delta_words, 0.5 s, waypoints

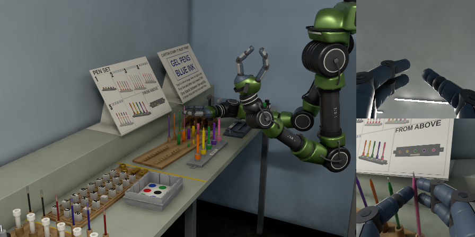R 36 566 1912, -100 0 7, 7 0 100, 3, tips 0 -11 146, 12 9 147, -12 9 147. L 254 197 1351, 19 -98 -12, -95 -21 22, 16, tips 0 17 145, 12 -16 146, -12 -16 147. Base. Camera 1545, 0 30 95, 100 0 0

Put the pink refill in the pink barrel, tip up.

R right 64 up 90 near 45 tipnear 3 cw 12 tipright 11 close 3t500503498i500498500m500497499 L right 0t500500500i500500500m500500500 B500500500
